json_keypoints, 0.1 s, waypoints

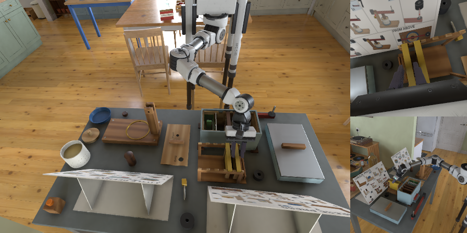R 902 107 134, 46 1 -89, 2 -100 0, 25. Base. Camera 1344 -46 848, -66 -14 -74, -13 99 -8
{"arm": {"points": [846.9, 105.3, 240.9, 901.2, 129.2, 134.2, 902.3, 84.0, 134.2]}, "base": [0.0, 0.0, 0.000]}

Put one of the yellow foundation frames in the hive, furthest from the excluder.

{"arm": {"points": [846.5, 106.3, 230.1, 901.6, 116.7, 123.5, 901.8, 96.5, 123.5]}, "base": [-0.3, 0.7, 0.000]}
